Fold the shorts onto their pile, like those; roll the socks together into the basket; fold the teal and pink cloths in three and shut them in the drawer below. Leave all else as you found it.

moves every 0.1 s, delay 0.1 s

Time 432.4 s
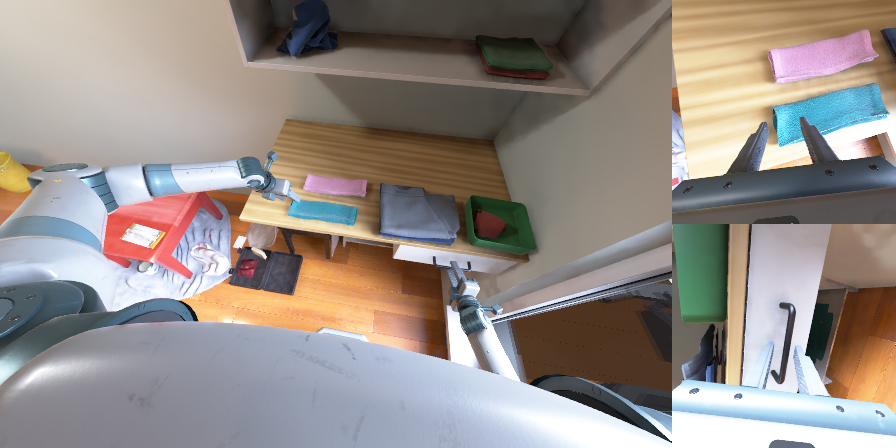C558 R618719336515545588492589455036e599647202 L455678390524590536595486472056e373587321 E510558

hold
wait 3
R501500499
hold
hold
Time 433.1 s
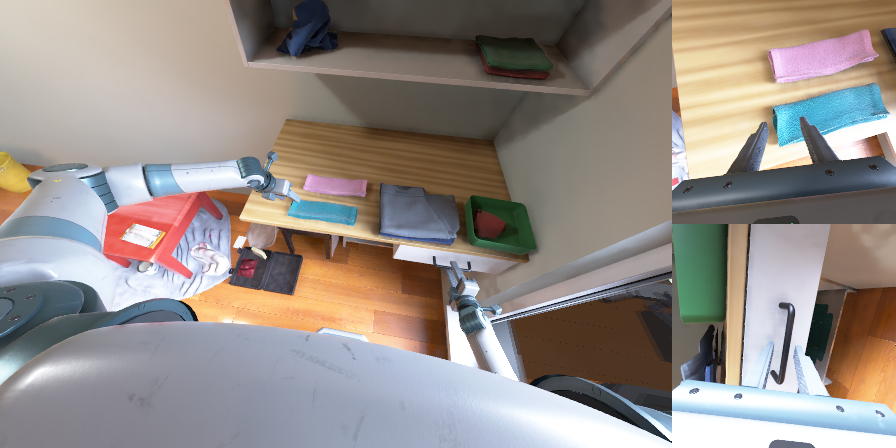C558 R618719336515545588492589455036e598647203 L455678390524590536595486472056e373587321 E510558

hold
R500499499500500500464
hold
hold
hold
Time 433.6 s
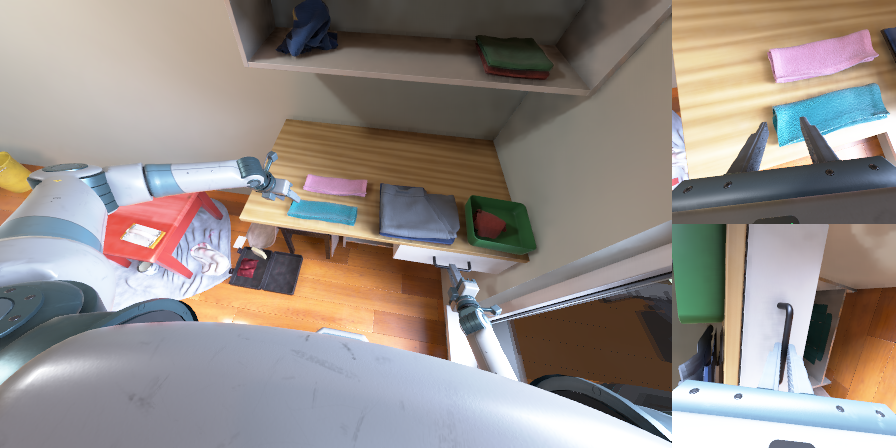C558 R618720335516546588492589455011e598648202 L455678390524590536595486472056e373587321 E510558

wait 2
R501497500501500500500
R500497499
R500497497
R500497495
R499497492
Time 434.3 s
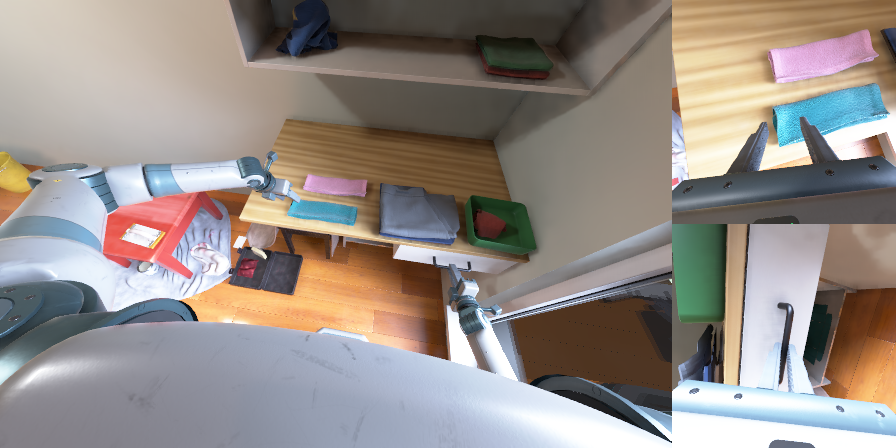C558 R618720335516546588493589455012e598647202 L455678390524590536595486472056e373587321 E510558

R499497490
R498497488
R498497486
R497497485
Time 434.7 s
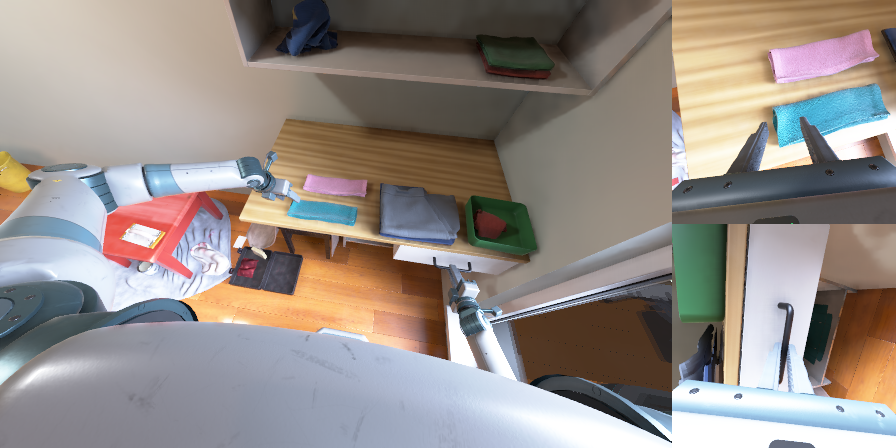C558 R618720333516545588493589455012e597647200 L455678389524590536595486472056e373586320 E510558

R498497485
hold
R499497490
hold
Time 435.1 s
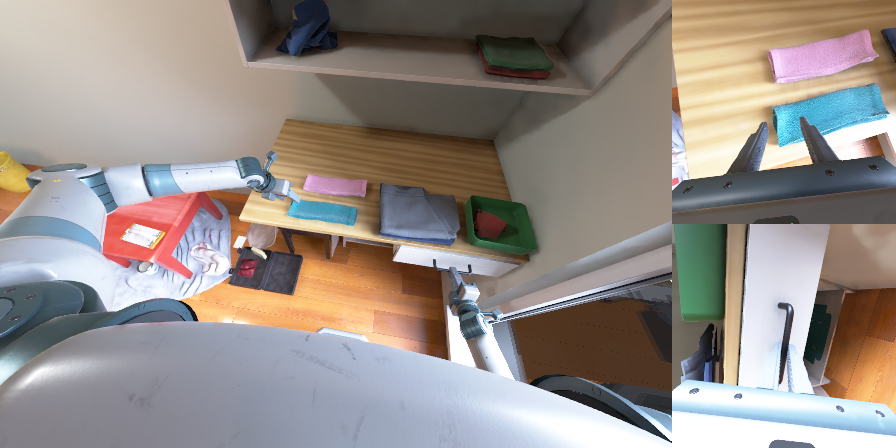C558 R618720332515545588493589455012e596647199 L455678389524590536595486472056e373586320 E510558

hold
R499497490
R498497485
R497497478
R495497471
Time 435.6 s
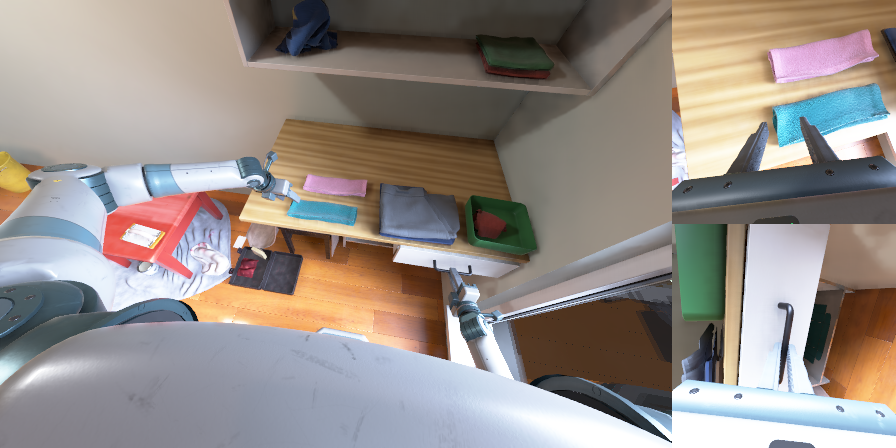C558 R617720329515545588493589455012e595647196 L455678389524590536595486472056e373586320 E510558

R495497467
R494497465
R494497464
R494497464
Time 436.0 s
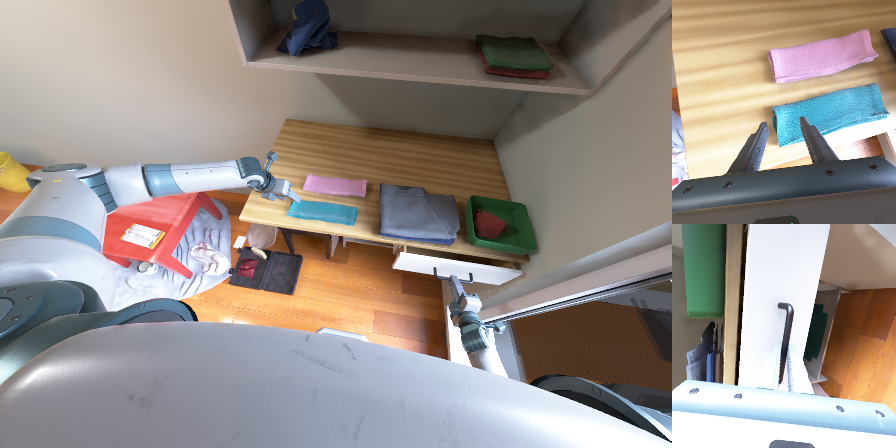C558 R616720321515545588493589455012e592646191 L455678389524590536595486472056e373586320 E510558

R494497464
R494497465
R494497465
R494497464
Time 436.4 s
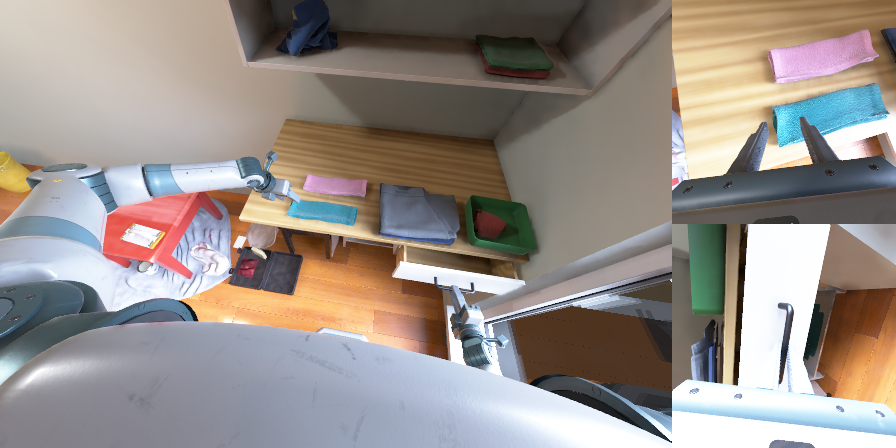C558 R614720312515545588493589456012e588644183 L455678389524590536595486472056e373586320 E510558

R493497464
R493497464
R493497464
R493497464
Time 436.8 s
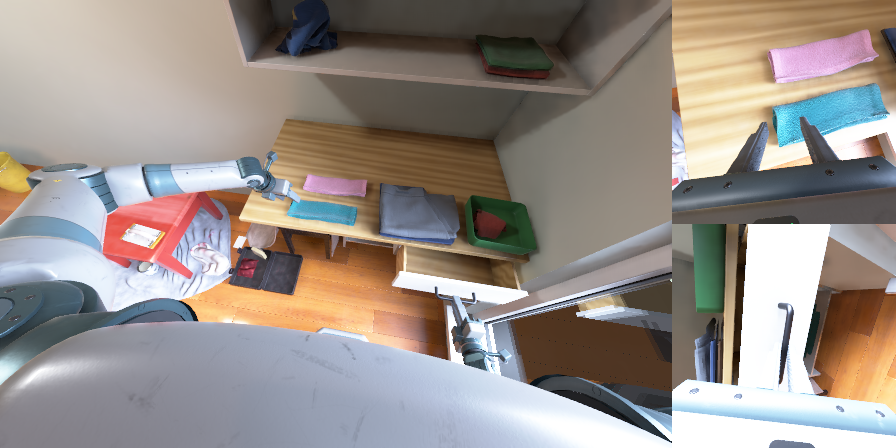C558 R613720302515545588493589456012e584641176 L455678390524590536595486472056e373586320 E510558

R493497464
R493497464
R493497464
R493497464
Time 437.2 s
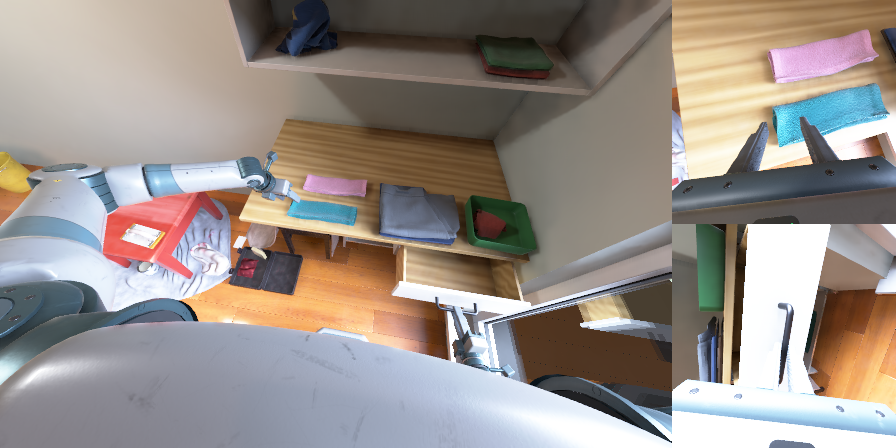C558 R611720292515545588493589456012e579638169 L455678390524590536595486472056e373587321 E510558

R493497466
R494497471
R495497478
R496497485
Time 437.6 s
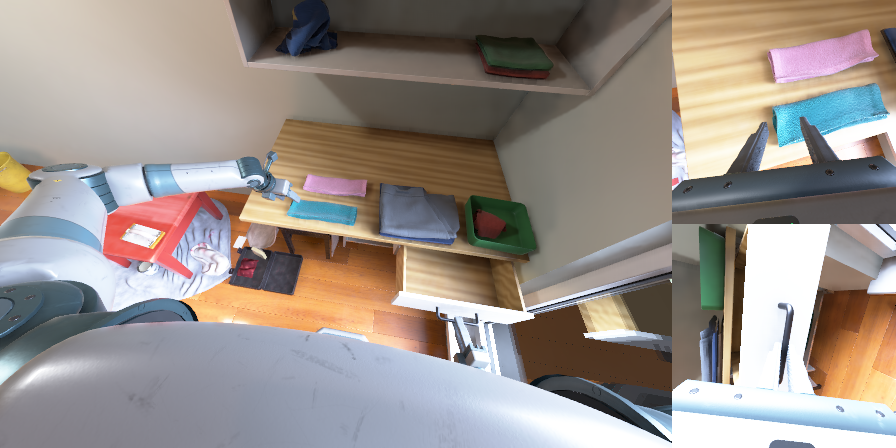C558 R610720284515545588493589456012e574635163 L455678390524590536595486472056e373587321 E510558

hold
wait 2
R497497491
R497497488
R497497486
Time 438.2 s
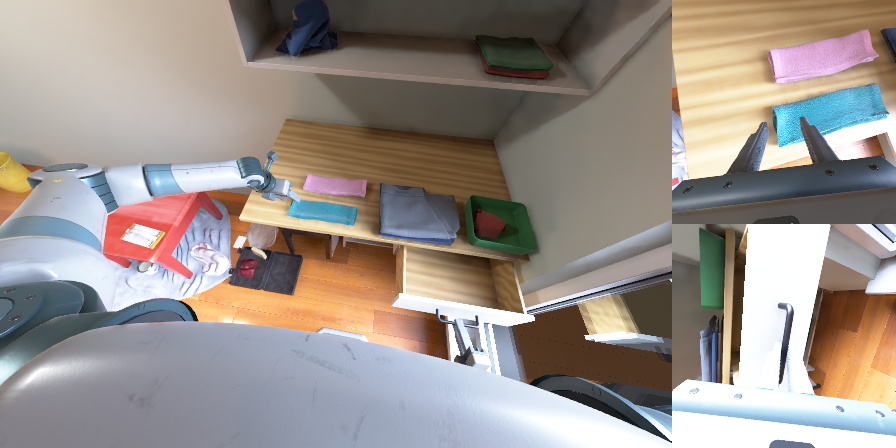C558 R609720283515545588493589456012e574635163 L455678390524590536595486472056e373587321 E510558

R496497485
R496497485
R496497485
R496497485
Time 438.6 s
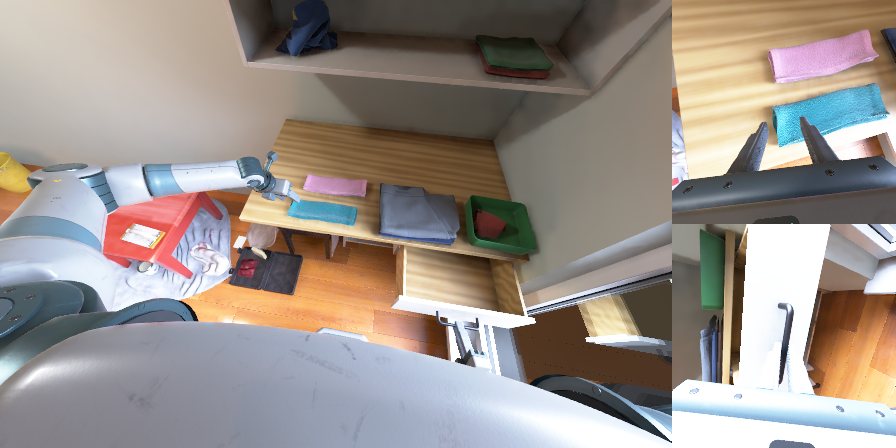C558 R609720281516545588493589455012e573634162 L455678390524590536595486472056e373587321 E510558

R496497485
R496497485
R496497485
R496497485
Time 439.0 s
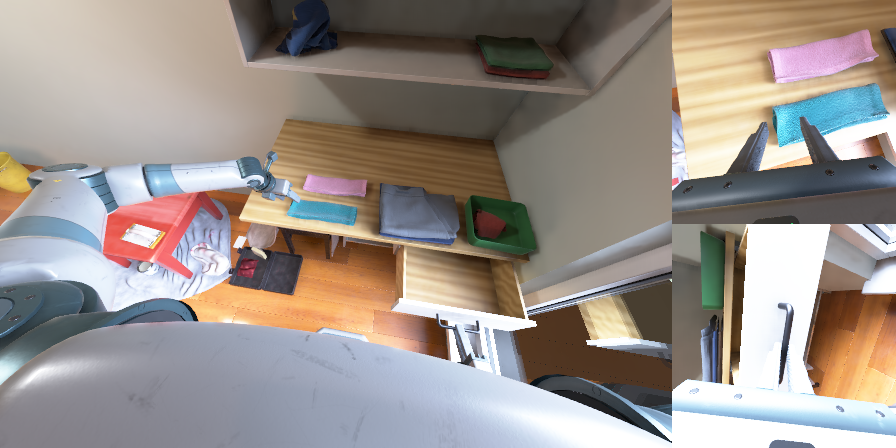C558 R609720278516545588493589455012e572633160 L455678390524590536595486472056e373587321 E510558

R496497485
R496497485
R496497484
R496497484
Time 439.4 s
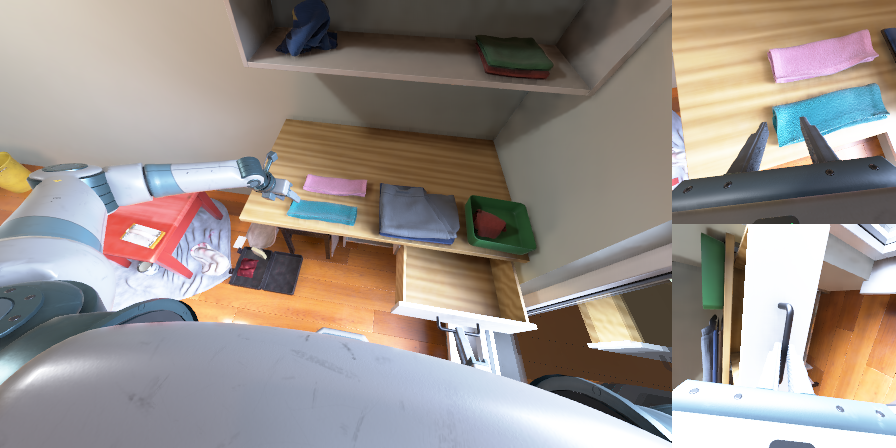C558 R608720276516545588493589455012e571632159 L455678390524590536595486472056e373587321 E510558

R496497484
R496497485
R496497485
R496497485
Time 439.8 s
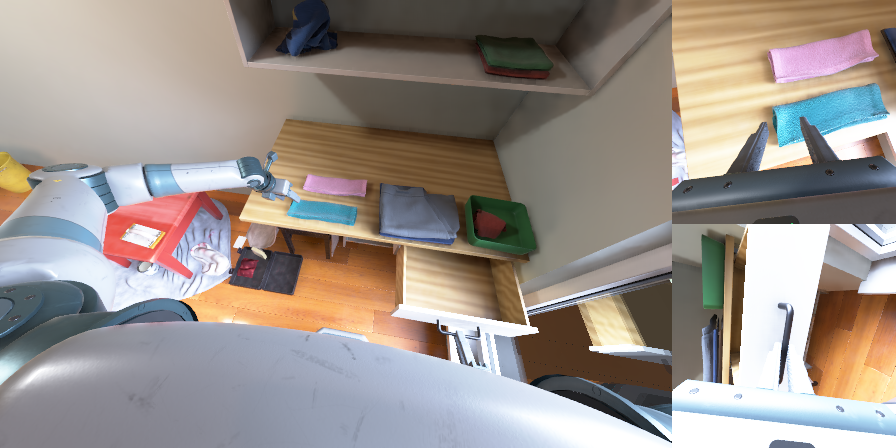C558 R608720273516545588493589455012e570631158 L455678390524590536595486472056e373587321 E510558

R496497485
R496497485
R496497485
R496497484
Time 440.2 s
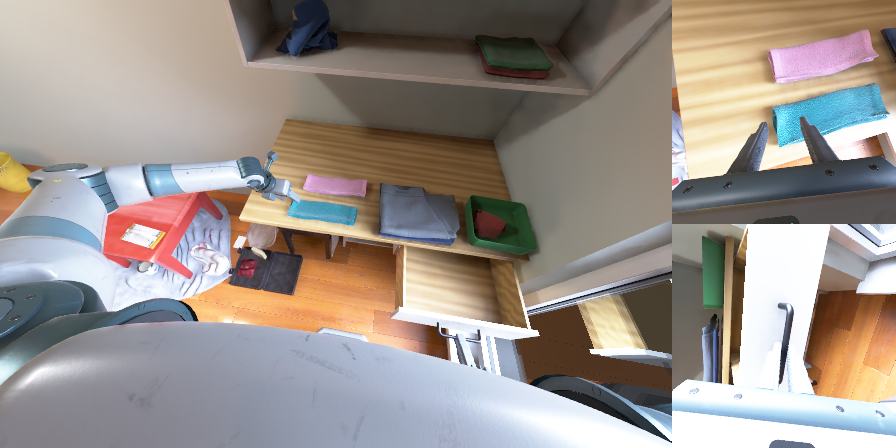C558 R607720271516545588493589455012e569630157 L455678390524590536595486472056e373587321 E510558

R496497484
R496497484
R496497485
R496497485
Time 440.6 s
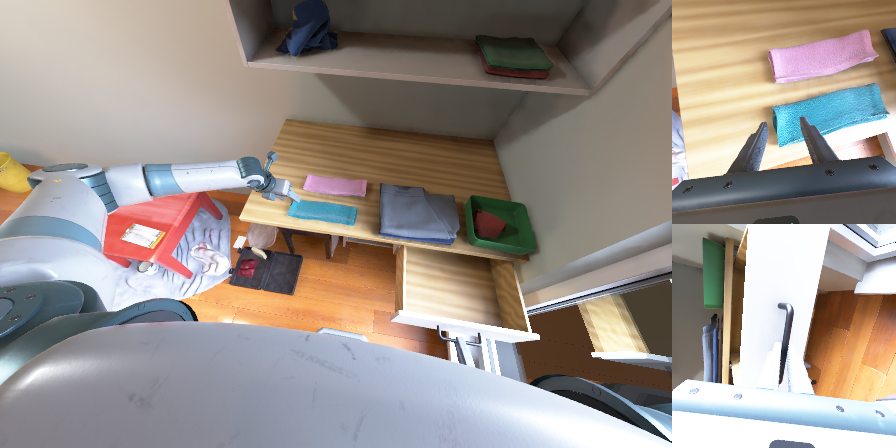C558 R607720268516545588493589455012e568630156 L455678390524590536595486472056e373587321 E510558

R496497485
R496497485
R496497485
R496497484
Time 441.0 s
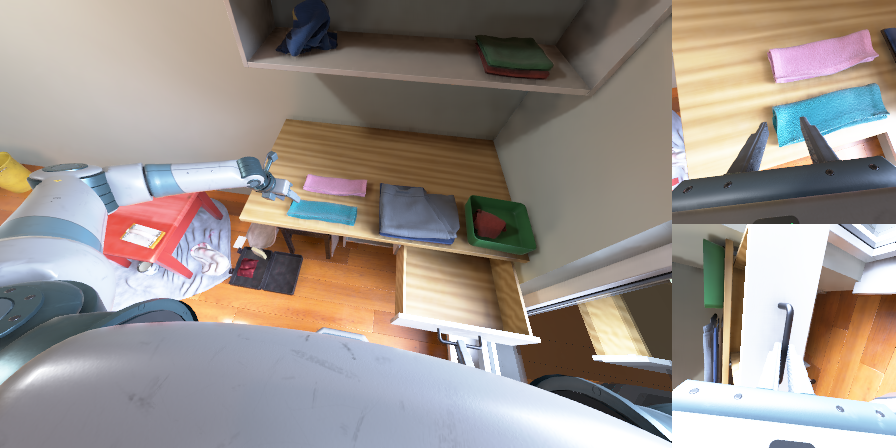C558 R607720266516545588493589456012e567629155 L455678390524590536595486472056e373587321 E510558

R496497484e493494493
R496497485e493495494
Re495496495
hold
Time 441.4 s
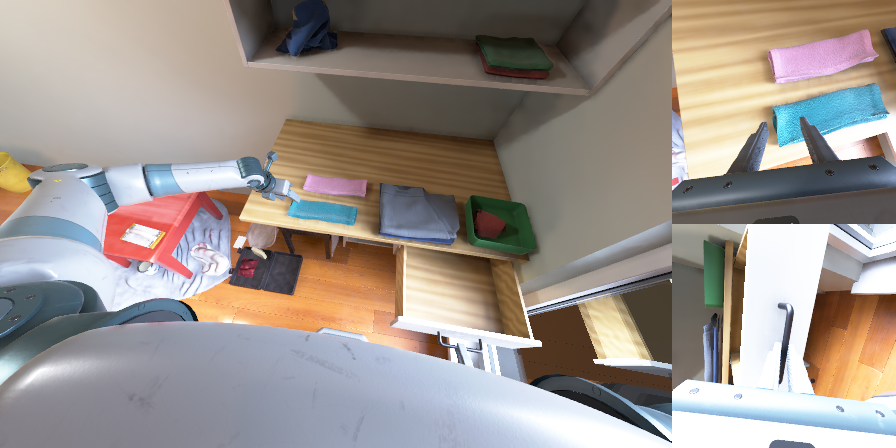C558 R606720264516545588493589456012e566628154 L455678390524590536595486472056e373587321 E510558

hold
hold
E492498
E469495
E436489
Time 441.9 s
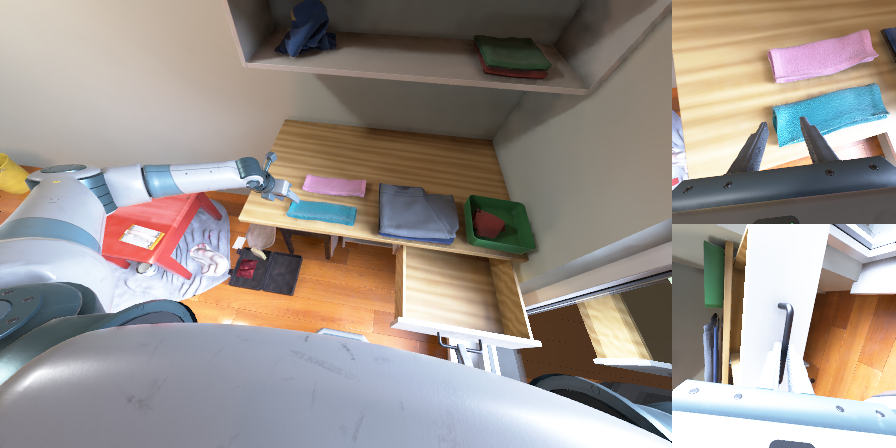C558 R606720265514545588494589455012e566628154 L453678389524590536595486473056e372587319 E509558

E402484
E378480
E369478
E376479
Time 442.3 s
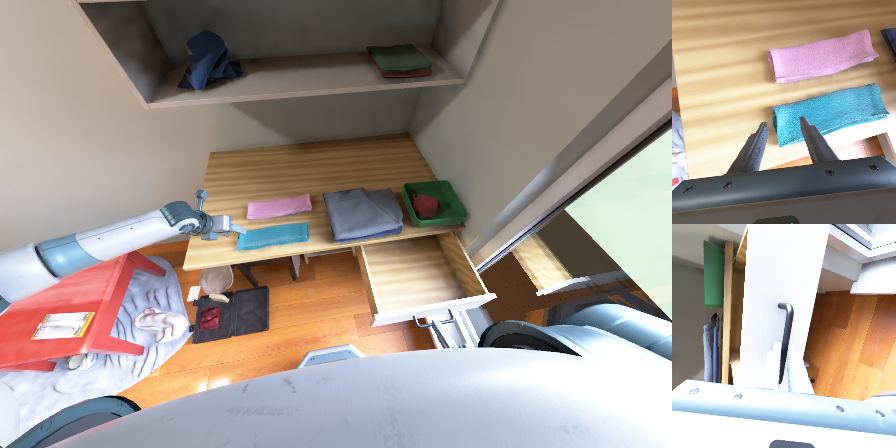C554 R586721302480545587511589456012e592629185 L397679358508590543598486512056e349588262 E487554

E400483
E436489
hold
hold
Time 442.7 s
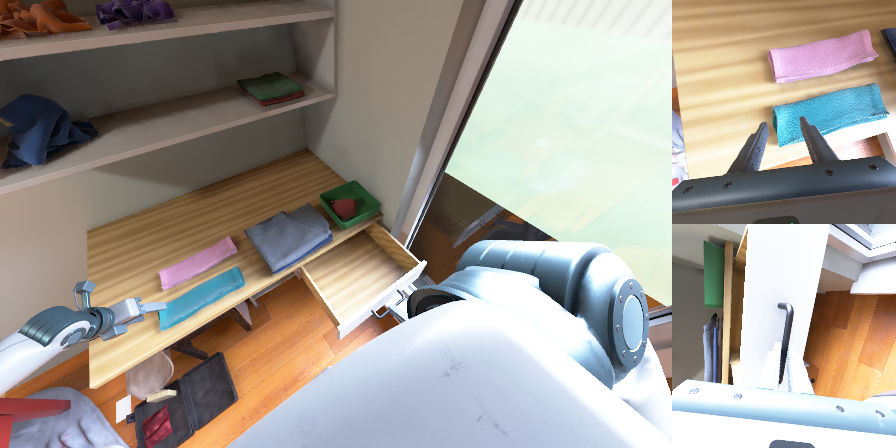C550 R552722329447545572527589464012e603630223 L356680306491590542586486549056e350589199 E464550

hold
hold
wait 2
R501499499500500500500
hold
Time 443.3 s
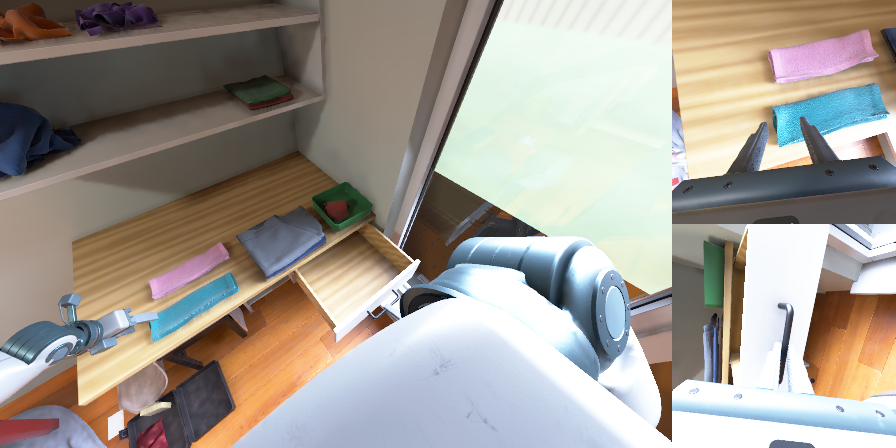C550 R550722330445545570528589465012e604630226 L354680303490590542584486552056e350589195 E462550

hold
hold
R500500500
hold
hold
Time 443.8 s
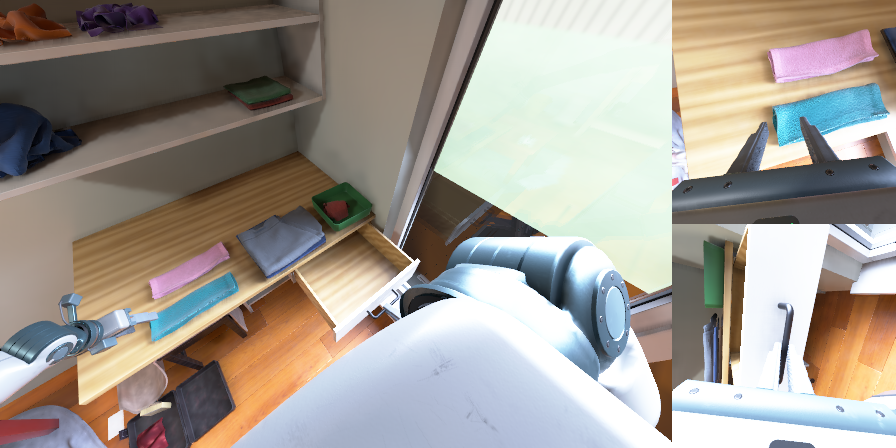C550 R549722331445545570528589465012e604630227 L354680303490590542584486552056e350589197 E462550

hold
hold
R500500500500500500512
hold
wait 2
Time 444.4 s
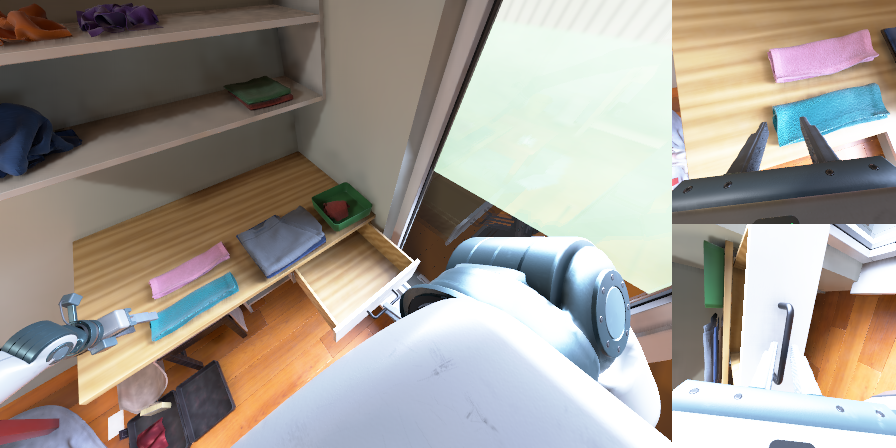C550 R549722331445545570528589465024e604630227 L354680303490590542584486552056e350589197 E462550

R502499499500500500512
hold
hold
hold
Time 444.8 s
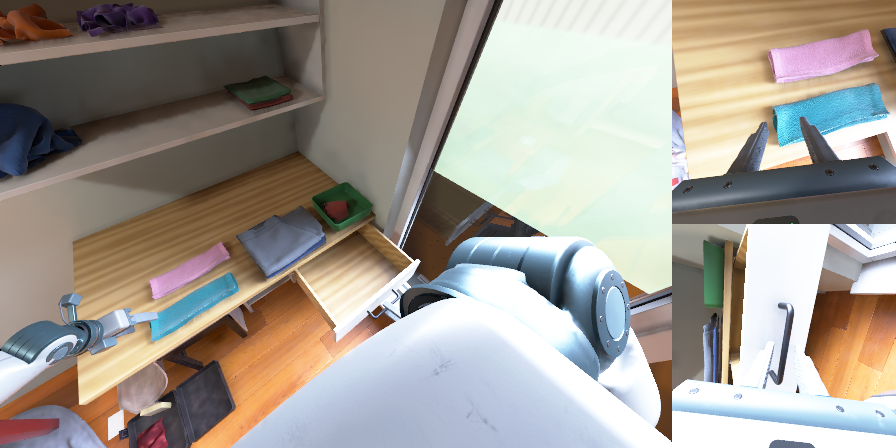C550 R550722331445545570529589465036e604630227 L354680303490590542584486552056e350589196 E462550

R504498494
R512494483500500501500
R518488475
R520483473
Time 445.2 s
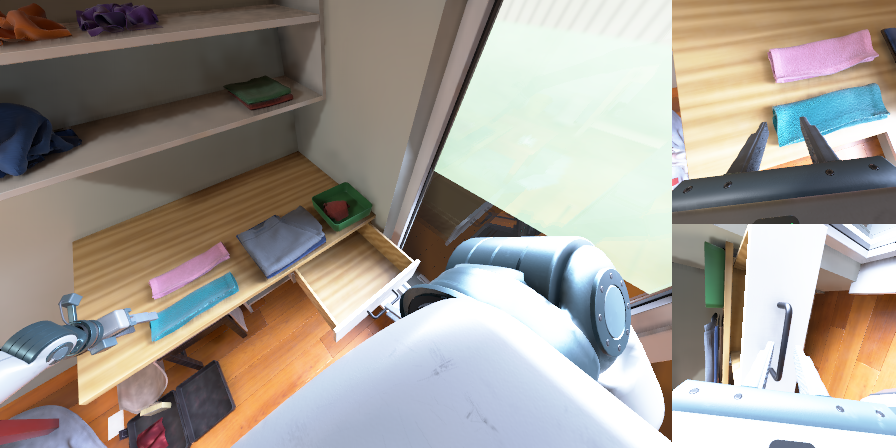C550 R553720326445545570528589465036e605627224 L354680303490590542584486552056e350589196 E462550

R516477480500499499504
R508468489500496497500
R500457498501494496500
R495447502501493495500
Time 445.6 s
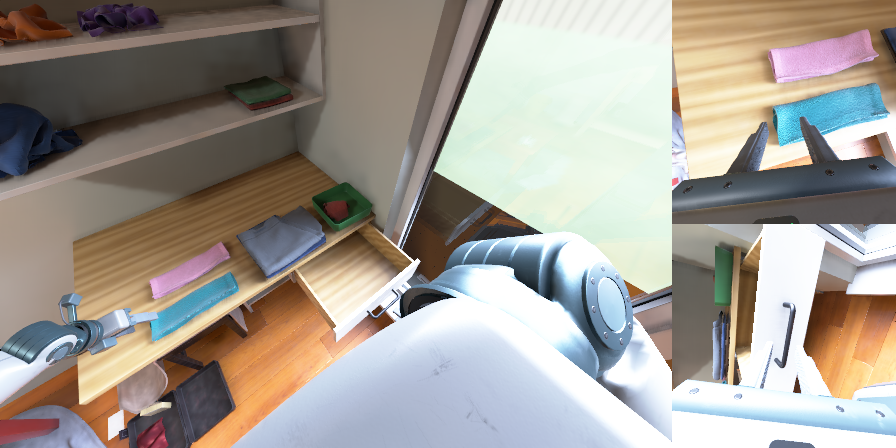C550 R556710322444547568532588466040e613617220 L354680303490590542584486552056e350589197 E462550

R492445504501493495500
R490449505501493495500
R487460507502492494518
R484473510502491493500
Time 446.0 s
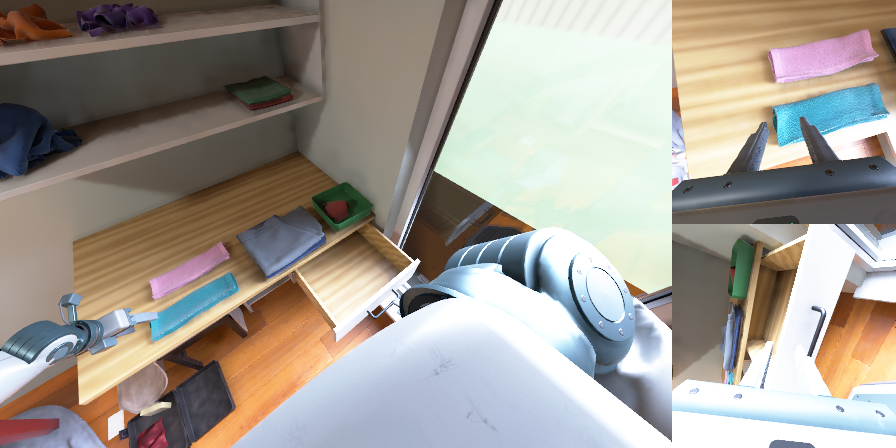C550 R553694323442550565540586469040e624607223 L354680303490590542584486552056e350589197 E462550

R479483514502490493500
R474489519501489492500
R468491524501489492500e526500575
R463492528501489492500e522502589
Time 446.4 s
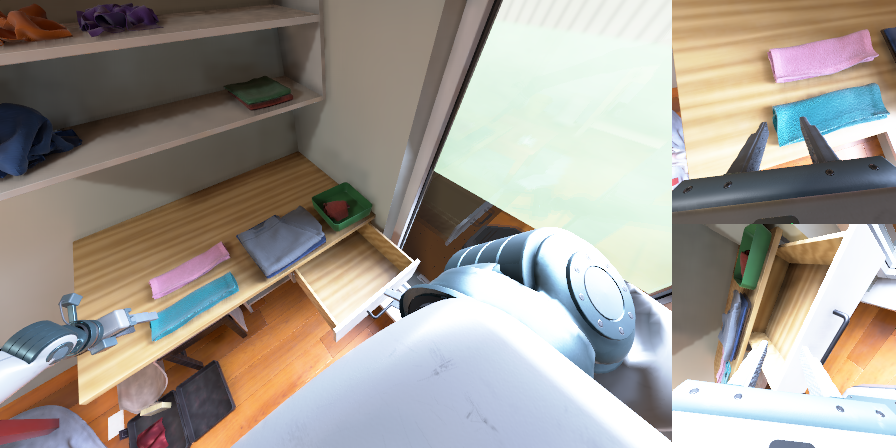C550 R545688328440554558551583476058e634602238 L354680303490590542584486552056e350589197 E462550

R459493530502489492500e514505597
R456494532502489492500e505507603
R454495532501489491500e495508604
R452495531501489491500e486507602
